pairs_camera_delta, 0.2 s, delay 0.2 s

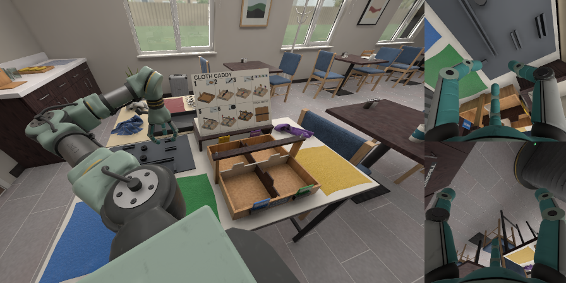R 481 402 -7, 0 76 64, -53 -55 65, 142, tips 0 -82 147, 71 41 147, -71 41 147. L -208 -19 633, 1 77 64, -28 -62 74, 54, tips 0 35 147, 30 -18 147, -30 -18 147. Base. Head 58 40. Camera 544, 0 -76 -64

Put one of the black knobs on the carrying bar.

R: position x=+0 y=+0 z=+0 | L: position x=-94 y=+35 z=+30 rotation rx=+0.1 ry=-0.1 rz=+0.1 grip=-1 thumb thumb_x=+0 thumb_y=+0 thumb_z=+0 index index_x=-1 index_y=+1 index_z=+0 middle middle_x=+1 middle_y=+0 middle_z=+0 | base forward=+0 left=+0 turn_left=+0.0
